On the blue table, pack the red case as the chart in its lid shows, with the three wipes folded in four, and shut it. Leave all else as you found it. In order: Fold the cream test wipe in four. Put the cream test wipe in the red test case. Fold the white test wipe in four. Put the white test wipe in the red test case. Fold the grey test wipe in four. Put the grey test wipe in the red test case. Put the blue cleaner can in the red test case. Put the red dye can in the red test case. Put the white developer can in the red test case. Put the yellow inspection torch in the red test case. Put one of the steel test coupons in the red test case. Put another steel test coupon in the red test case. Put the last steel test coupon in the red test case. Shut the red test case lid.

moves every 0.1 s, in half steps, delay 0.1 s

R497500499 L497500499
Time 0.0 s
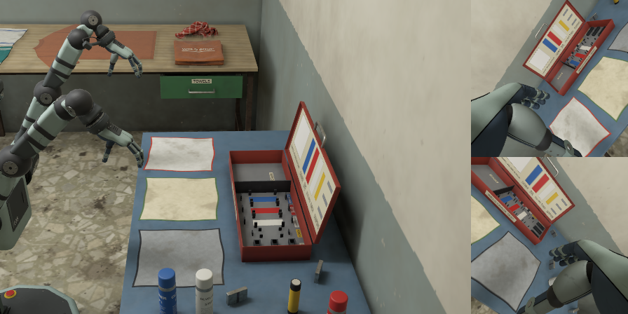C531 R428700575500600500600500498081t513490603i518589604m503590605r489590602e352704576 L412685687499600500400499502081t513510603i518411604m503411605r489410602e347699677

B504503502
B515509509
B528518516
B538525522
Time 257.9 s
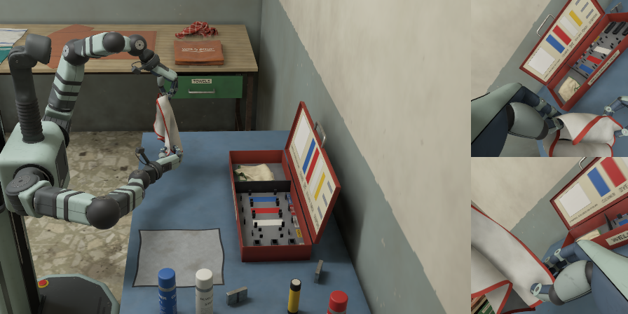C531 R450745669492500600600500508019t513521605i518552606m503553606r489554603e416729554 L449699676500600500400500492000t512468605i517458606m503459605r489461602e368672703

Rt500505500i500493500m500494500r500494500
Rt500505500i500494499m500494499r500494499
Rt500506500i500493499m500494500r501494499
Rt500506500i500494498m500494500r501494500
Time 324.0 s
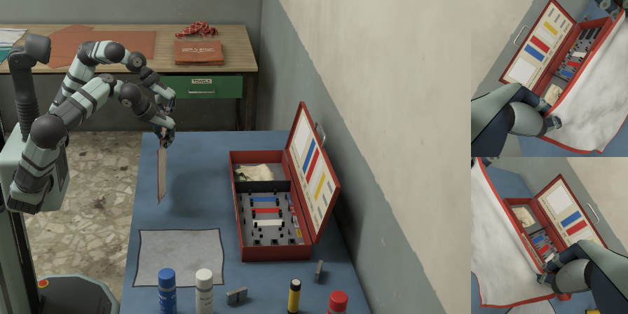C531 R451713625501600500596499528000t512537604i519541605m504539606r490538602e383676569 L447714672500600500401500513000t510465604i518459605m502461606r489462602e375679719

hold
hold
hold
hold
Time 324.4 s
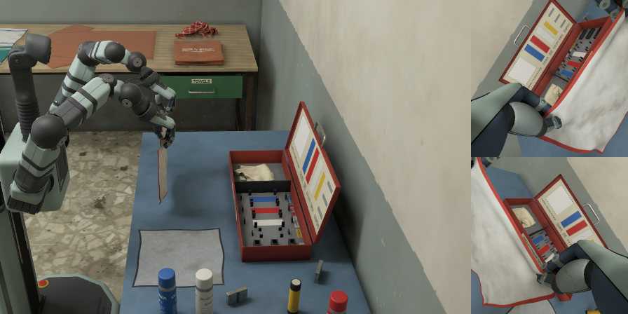C531 R451713625501600500596499528000t512537604i519541605m504539606r490538602e383676569 L447714672500600500401500513000t510465604i518459605m502461606r489462602e375679719

L498500501
hold
hold
hold
B500502500
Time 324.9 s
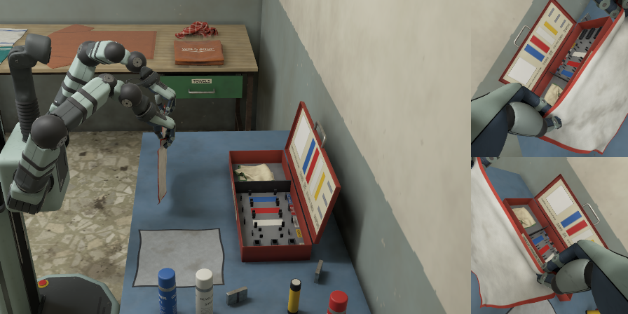C531 R451713625501600500596499528000t512537604i519541605m504539606r490538602e383676569 L447714672500600500401500513000t510465604i518459605m502461606r489462602e375679719

B500508500
B500518500
B500528500
B500537500
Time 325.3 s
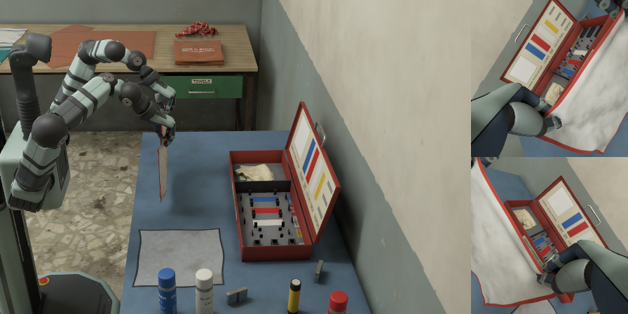C531 R451714629501600501596499528000t512537604i519541605m504539606r490538602e382676573 L447714676500600500401500513000t510465604i518459605m502461606r489462602e375679723

B500545500
B500552500
B500557500
B501561500
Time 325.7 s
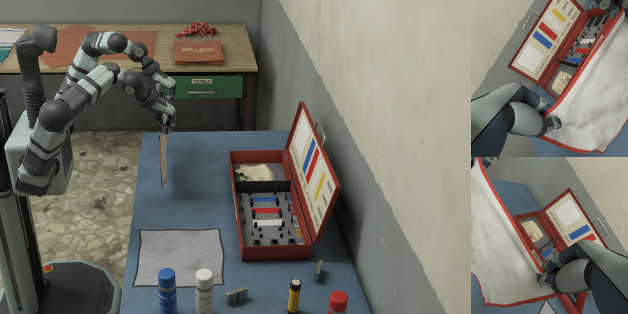C531 R449714651501600501596499528000t512537604i519542605m504539606r490538602e381676592 L445714698500600500401500513000t510465604i518459605m502461606r489462602e373679742

B501564500
B500566500
B500566500
B500564500
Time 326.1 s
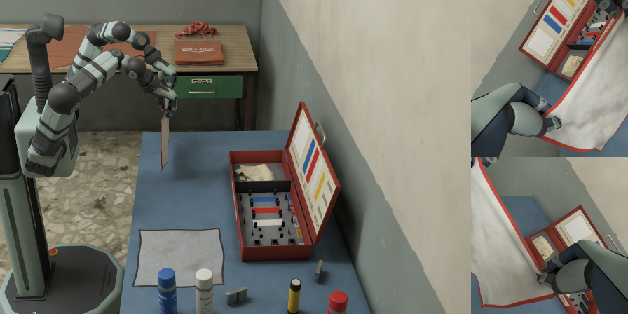C531 R447714680500600500596499528000t512537604i519542605m504539606r490538602e379676620 L443714727500600500401500513000t510465604i518459605m502461606r489462602e371679770

B500560500
B500556500
B500550500
B500543500
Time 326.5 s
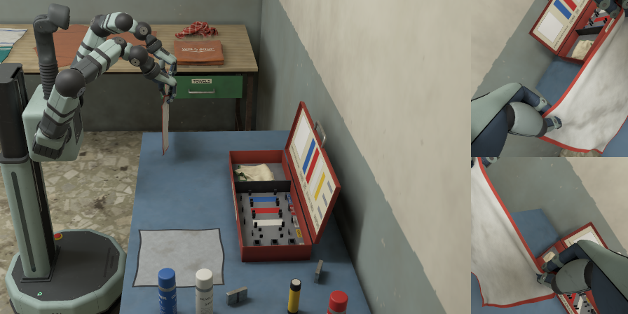C531 R445713706501600500596499528000t512537604i519542605m504539606r490538602e376676647 L441714753500600499401500513000t510465604i518459605m502461606r489462602e369679797

B500535500
B500526500
B500515500
B500506500
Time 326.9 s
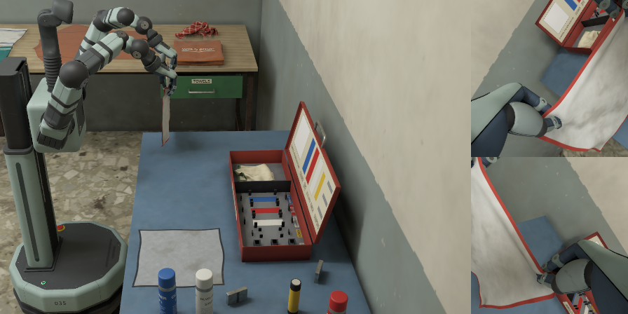C531 R443713721501600500596499528000t512537604i519542605m504539606r490538602e375676663 L440714768500600499401500513000t510465604i518459605m502461606r489462602e368679813

hold
R498500492
hold
hold
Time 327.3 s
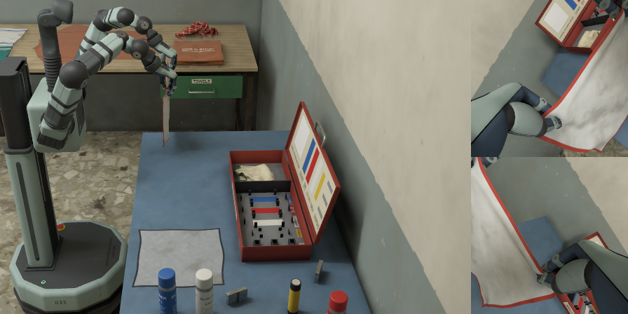C531 R443714720501600500596499528000t512537604i519541605m504539606r490538602e375676664 L440714767500600500401500513000t510465604i518459605m502461606r489462602e368679814

R497498503500500500500 L497500503
L497498499
R498500496
hold
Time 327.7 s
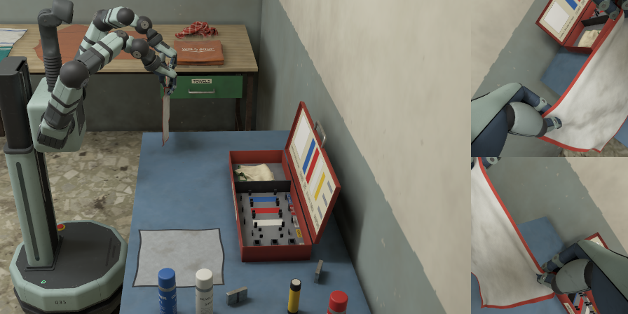C531 R443713721500600501596499528000t512537604i519541605m504539606r490538602e375676664 L439714768500600500401500513000t510465604i518459605m502461606r489462602e368679814

hold
hold
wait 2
R497508499 L499510503
R499518503500502500500 L499520503500498500500e499502507
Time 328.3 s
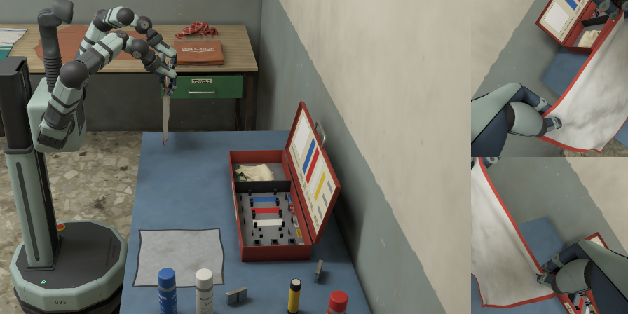C531 R443714721501600501596499528000t512537604i519541605m504539606r490538602e375676664 L439714768500600500401500513000t510465604i518459605m502461606r489462602e368679814

R502522504500504500500 L502524504500496500500e498502505
R501520502 L502522504e501504506
R501520502498502501500 L502524504500496500500
R503522501498504501500 L503524501
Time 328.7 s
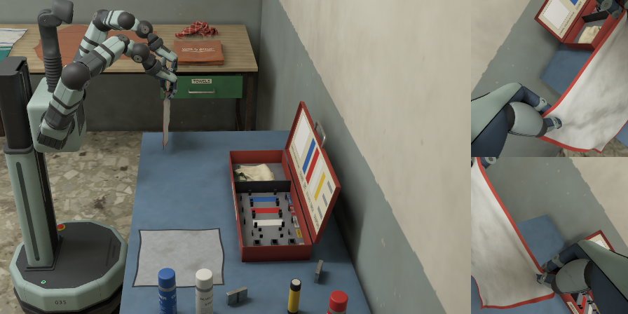C531 R444718722500600501596500527000t512537604i519541605m504539606r490538602e376677664 L440719768500600500401500511000t510465604i518459605m502461606r489462602e367679815

R509522500 L510522502t505475488
R515518500 L516520501
R522518501 L522520501
R527518501 L527520501
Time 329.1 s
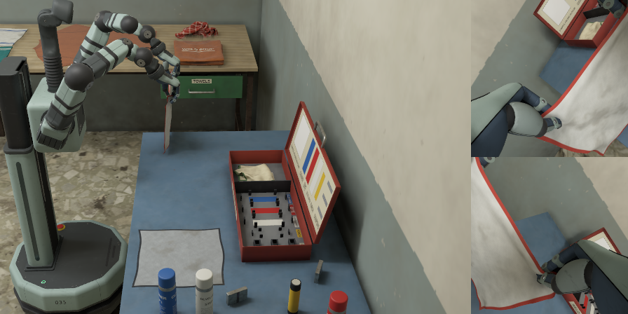C531 R446723722500600500597500525000t512537604i519541605m504539606r490538602e379678664 L443723769500600500400500510000t510465604i518459605m502461606r489462602e369680816

R529518500 L527520501
R527520501 L527520501
R525520502 L527520501
R526520499 L525522502
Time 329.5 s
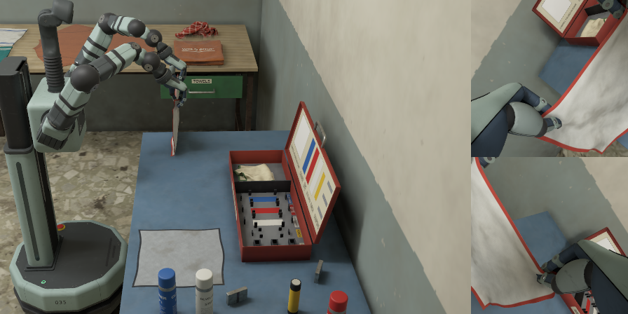C531 R453727723500600500597500525000t512537604i519541605m504539606r490538602e383680666 L449728769500600500400500510000t510465604i518459605m502461606r489462602e373682815

R526520499 L525524502
R527522501 L528522503
R527522501501500497500 L528522503501500497500
R525524502500500496500 L525524502500500496500
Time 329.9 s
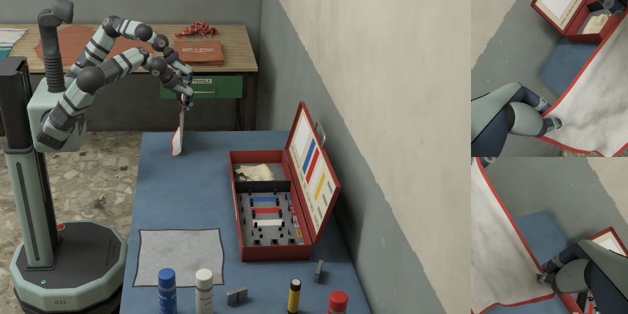C531 R459732723500600500597500525000t512537604i519541605m504539606r490538602e387682668 L455733770500600500400500510000t510465604i518459605m502461606r489462602e377685814

R522524501 L523526502
R522526501500500496500 L523526502498500496500
R524526500 L523526502500500496500
R524526500501500497500 L523526502500500496500
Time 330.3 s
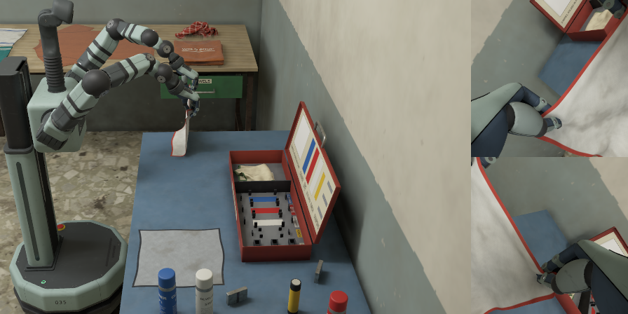C531 R465738724503600500597497525000t512537604i519541605m504539606r490538602e391685669 L461738770503600500401502510000t510465604i518459605m502461606r489462602e381687814

R522524501500500496500 L522526501500498496500
R522524501 L522524501
R522522501500500496500 L523524502500500496500
R522522499500500496500 L521524502
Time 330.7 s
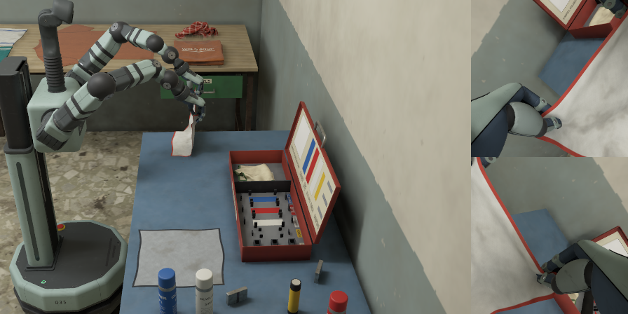C531 R470743724505600500597495525000t512537604i519541605m504539606r490538602e394688670 L467744771505600501401505509000t510465604i518459605m502461606r489462602e384690813

R520522500500500496500 L521522502500500496500
R520522500499500494500 L521520502499500494500
R520520500499500494500 L519520502499500494500
R518518501500500496500 L517520503500500496500
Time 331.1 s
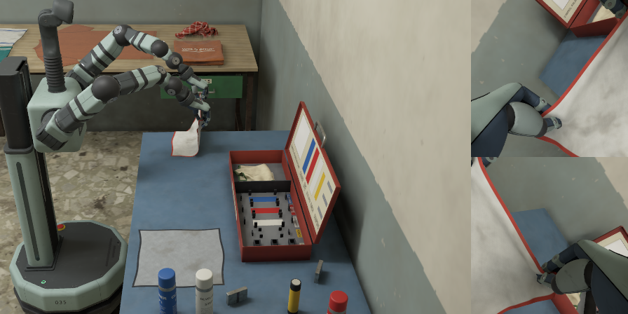C531 R476748724509600500596492525000t512537604i519541605m504539606r490538602e397691671 L472749771508600501401508510000t510465604i518459605m502461606r489462602e387693812

R518518501500500496500 L517520503500500496500
R518518501502500495500 L516518501500500496500
R515516500 L516516501500500496500
R514514498500502496500 L514516502500500496500
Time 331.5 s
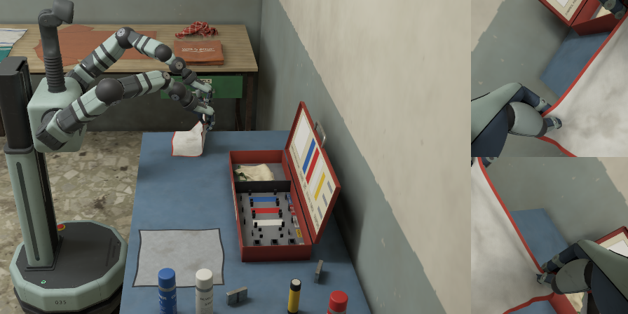C531 R480753725511599501596489525000t512537604i519541605m504539606r490538602e400694672 L476753771511599501401511510000t510465604i518459605m502461606r489462602e390696812

R513514499 L513512500
R511512499500500496500 L512510501498500496500
R506506499 L505508502
hold
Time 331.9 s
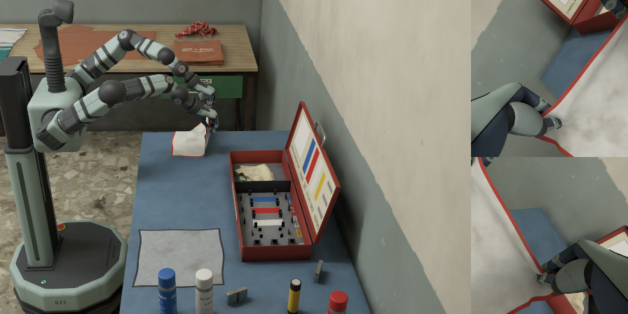C531 R483755725514599501596486525000t512537604i519541605m504539606r490538602e402696673 L480756772514599501401514510000t510465604i518459605m502461606r489462602e392698812

hold
hold
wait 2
R502498495 L502498495
R506498489 L507498490
